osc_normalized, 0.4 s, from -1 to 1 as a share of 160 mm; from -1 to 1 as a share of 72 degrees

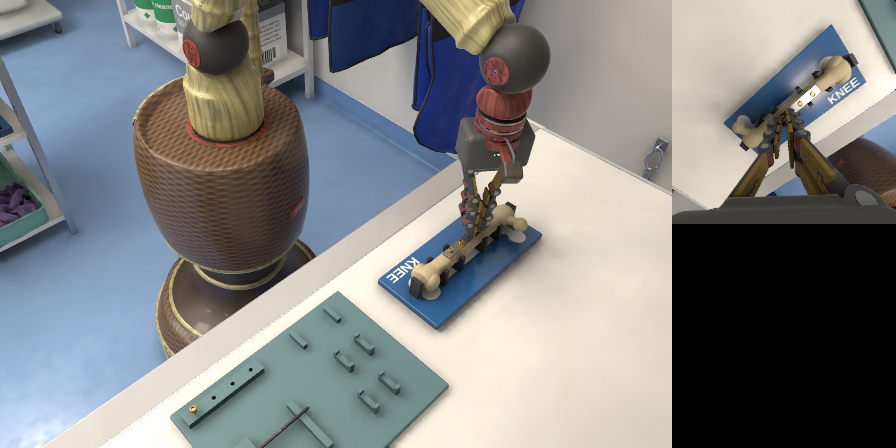R 635 -155 78, 0 0 -100, -83 -56 0, 7. Base. Camera 757 -825 730, -34 61 -72, 88 48 0

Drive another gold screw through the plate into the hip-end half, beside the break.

[0.039, 0.008, 0.000, -0.001, 0.000, -0.711, 1.00, 0.000, 0.000, 0.000]
